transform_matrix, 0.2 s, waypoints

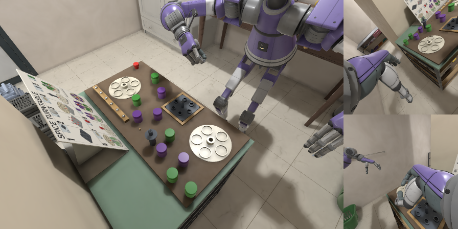R 469 -88 230, -19 74 -64, 86 44 25, 9, tips 17 30 106, 18 64 108, 6 43 74, -10 40 66. L 525 363 202, 0 0 -100, -93 38 -1, 96, tips 15 12 123, 21 -106 124, 4 -106 125, -13 -107 122. Base. Camera 1000 211 652, -45 -42 -79, -66 75 -3
right matrix: -0.468 0.862 -0.192 0.469 0.503 0.439 0.744 -0.088 0.726 0.252 -0.640 0.230; gripper: 0.009; thumb: 0.017 0.030 0.106; index: 0.018 0.064 0.108; middle: 0.006 0.043 0.074; ring: -0.010 0.040 0.066
left matrix: -0.376 -0.927 0.004 0.525 -0.927 0.376 -0.003 0.363 0.002 -0.005 -1.000 0.202; gripper: 0.096; thumb: 0.015 0.012 0.123; index: 0.021 -0.106 0.124; middle: 0.004 -0.106 0.125; ring: -0.013 -0.107 0.122
base: 0.000 0.000 0.000

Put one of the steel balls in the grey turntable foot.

right matrix: -0.292 0.952 -0.097 0.512 0.286 0.184 0.940 -0.095 0.913 0.246 -0.326 0.273; thumb: 0.018 0.029 0.106; index: 0.017 0.064 0.108; ring: -0.010 0.041 0.066
left matrix: -0.372 -0.928 0.005 0.525 -0.928 0.372 -0.001 0.363 -0.001 -0.005 -1.000 0.202
